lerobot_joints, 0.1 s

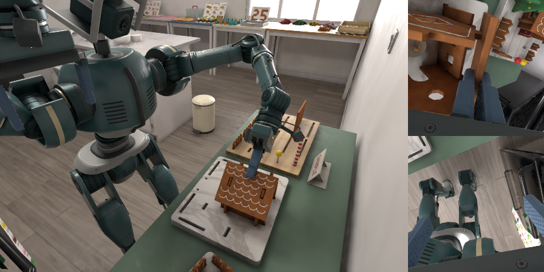R joints 157 55 -106 112 -39 112 -118, 270 -239 393, 0 0 -100, 0 -100 0, 110. L joints 109 43 -115 99 134 -40 43, 503 71 152, 12 -69 -71, 13 -70 70, 6. Torso joints 364. Base. Camera 700 -355 573, -54 64 -55, 77 64 -1
{"right_j1.pos": 157.0, "right_j2.pos": 55.5, "right_j3.pos": -106.0, "right_j4.pos": 112.3, "right_j5.pos": -39.1, "right_j6.pos": 112.1, "right_j7.pos": -118.1, "right_grip.pos": 100, "left_j1.pos": 108.9, "left_j2.pos": 43.3, "left_j3.pos": -115.5, "left_j4.pos": 98.6, "left_j5.pos": 134.4, "left_j6.pos": -40.3, "left_j7.pos": 42.8, "left_grip.pos": 6, "t1.pos": 364.0, "forward.pos": 0.0, "left.pos": 0.0, "turn_left.pos": 0.0}

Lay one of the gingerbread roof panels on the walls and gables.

{"right_j1.pos": 157.0, "right_j2.pos": 55.5, "right_j3.pos": -106.0, "right_j4.pos": 112.3, "right_j5.pos": -39.1, "right_j6.pos": 112.1, "right_j7.pos": -118.1, "right_grip.pos": 100, "left_j1.pos": 108.5, "left_j2.pos": 44.1, "left_j3.pos": -115.5, "left_j4.pos": 99.0, "left_j5.pos": 134.1, "left_j6.pos": -40.2, "left_j7.pos": 42.3, "left_grip.pos": 0, "t1.pos": 364.1, "forward.pos": 0.0, "left.pos": 0.0, "turn_left.pos": 0.0}
